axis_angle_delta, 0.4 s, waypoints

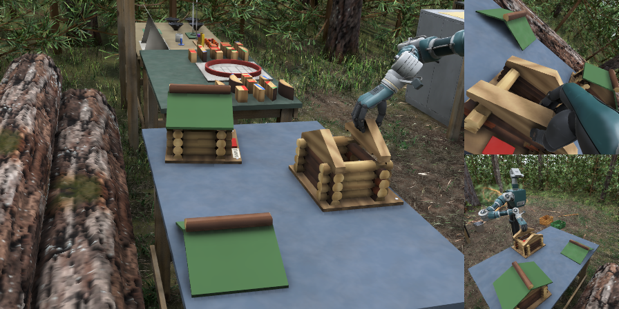R 432 -205 204, 0 -1 -100, 100 -1 0, 26, tips 15 25 124, 21 66 125, 4 66 126, -13 65 122, -28 64 110. Base. Camera 1256 1206 789, -24 -88 -41, -97 24 4

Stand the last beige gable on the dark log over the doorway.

position: 0.1 0.0 -2.0; rotation: -0.04 0.20 0.98 3.2; gripper: 1.2; thumb: -0.2 2.9 -1.0; index: 0.0 -1.5 -0.4; middle: 0.0 -0.8 -0.3; ring: 0.1 -0.3 -0.2; little: 0.1 -0.2 0.0
